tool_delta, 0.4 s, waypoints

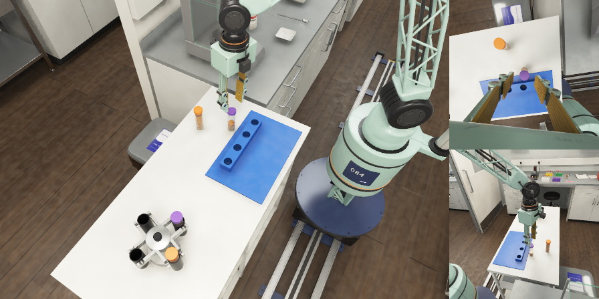R 25 812 760, -1 100 -1, 74 1 67, 62. Base. Camera 982, 0 83 56, 100 0 0

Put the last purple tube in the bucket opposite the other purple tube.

R500500546499501500500 B500500500
